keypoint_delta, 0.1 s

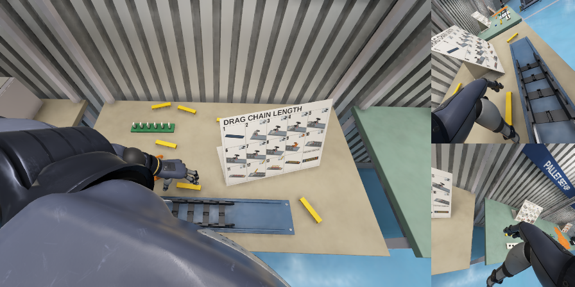R 582 336 19, 0 100 0, 55 0 84, 96, tips 15 -12 123, 21 106 124, 4 106 125, -13 107 122, -28 104 102. L -131 679 223, 4 99 -12, -97 1 -26, 96, tips 15 12 123, 24 -106 124, 6 -106 126, -10 -40 66, -21 -39 60. Base. Camera 758, 0 86 51, 100 0 0

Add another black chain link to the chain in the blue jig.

R499500499501499501501499501t500500500 L476501510517500479493500536t500500500i500500500m500501500r500500500l500499500
